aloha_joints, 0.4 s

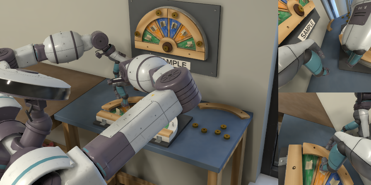R joints 145 1 -108 86 105 -37 6, 689 345 891, 3 0 -100, 25 97 1, 20, tips 24 30 133, 25 86 135, 9 55 79. L joints 140 71 -99 92 105 -58 -18, 793 445 928, 2 0 -100, -81 59 -2, 29, tips 21 -24 153, 22 -91 154, 9 -55 92. Torso joints 269. Camera -110 -924 1755, 51 72 -48, 80 -60 -5
[2.447, 1.245, -1.719, 1.611, 1.834, -1.004, -0.319, 0.24, 0.021, -0.024, 0.153, 0.022, -0.091, 0.154, 0.009, -0.055, 0.092, 2.533, 0.022, -1.884, 1.500, 1.828, -0.653, 0.105, 0.17, 0.024, 0.030, 0.133, 0.025, 0.086, 0.135, 0.009, 0.055, 0.079, 0.269]

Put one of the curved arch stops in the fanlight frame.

[2.447, 1.245, -1.719, 1.611, 1.834, -1.004, -0.319, 0.24, 0.021, -0.024, 0.153, 0.022, -0.091, 0.154, 0.009, -0.055, 0.093, 2.522, 0.019, -1.893, 1.501, 1.813, -0.643, 0.113, 0.04, 0.025, 0.038, 0.130, 0.026, 0.076, 0.131, 0.009, 0.055, 0.079, 0.269]
